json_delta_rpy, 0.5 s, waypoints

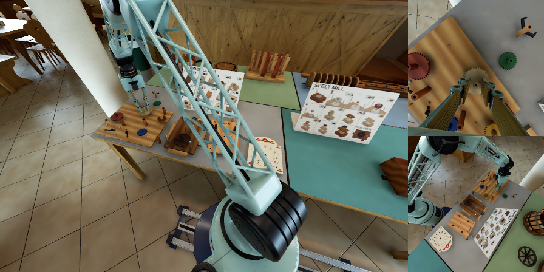R 932 158 53, 1 0 -100, -2 -100 0, 34. Base. Head -30 50. Camera 47 172 671, 55 -32 -77, -50 -87 0

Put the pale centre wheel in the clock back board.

{"arm": {"position": {"x": -0.3, "y": -0.1, "z": 0.6}, "grip": 0.05}}
